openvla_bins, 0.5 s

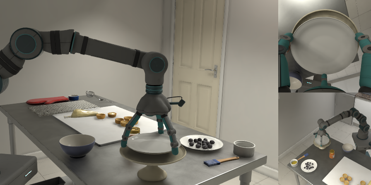R 51 178 1055, -1 98 19, -33 18 -93, 184, tips 0 -106 178, 91 51 178, -92 51 178. Camera 507, 1 -98 -19

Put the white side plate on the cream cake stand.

125 140 130 128 128 128 244 128 128 128 128 128 128 128 128 128
